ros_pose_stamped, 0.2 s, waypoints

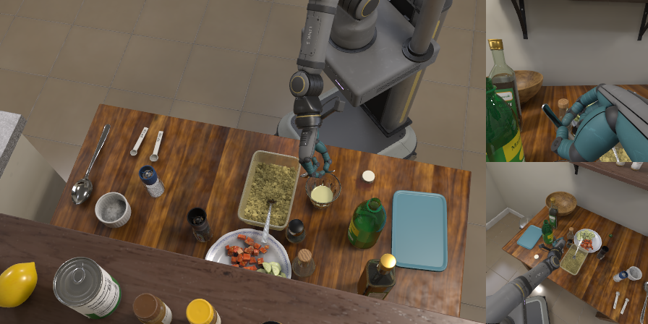R 427 382 195, -17 71 -68, 93 34 13, 0, tips 15 30 91, 16 45 91, 5 37 56. Camera 798 796 1398, -17 -41 -90, -86 51 -7
pose: {position: {x: 0.4269, y: 0.3816, z: 0.1948}, orientation: {x: -0.502, y: -0.768, z: -0.276, w: 0.287}}
gripper: {position: 0.0000}
thumb: {thumb_x: 0.0151, thumb_y: 0.0300, thumb_z: 0.0908}
index: {index_x: 0.0164, index_y: 0.0449, index_z: 0.0915}
middle: {middle_x: 0.0055, middle_y: 0.0373, middle_z: 0.0559}

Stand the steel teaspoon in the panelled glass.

pose: {position: {x: 0.4040, y: 0.4088, z: 0.2051}, orientation: {x: -0.518, y: -0.737, z: -0.297, w: 0.317}}
thumb: {thumb_x: 0.0157, thumb_y: 0.0340, thumb_z: 0.0891}
index: {index_x: 0.0168, index_y: 0.0415, index_z: 0.0897}
middle: {middle_x: 0.0055, middle_y: 0.0373, middle_z: 0.0560}
